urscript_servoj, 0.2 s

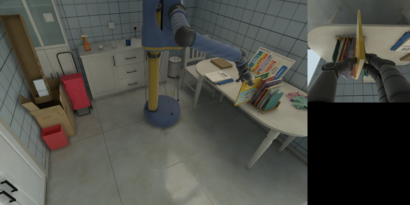R joints 61 95 -80 109 -31 6 -9, 669 -635 1015, 58 31 -76, -42 91 6, 3, tips 0 -13 176, 15 12 177, -15 12 179. Torso joints 818. Base. Camera -89 -1807 1754, -2 77 -64, 100 3 1
servoj([1.0602, 1.6607, -1.4007, 1.9100, -0.5450, 0.1059, -0.1580])
rq_move(250)
set_thumb([0.000, -0.013, 0.176])
set_index([0.015, 0.012, 0.177])
set_middle([-0.015, 0.012, 0.179])
set_torso([0.818])
set_base([0.000, 0.000, 0.0000])

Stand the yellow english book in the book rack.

servoj([1.0544, 1.6486, -1.4052, 1.9040, -0.5032, 0.0972, -0.1598])
rq_move(255)
set_thumb([0.000, 0.007, 0.166])
set_index([0.015, -0.004, 0.170])
set_middle([-0.015, -0.006, 0.170])
set_base([0.000, 0.000, 0.0002])
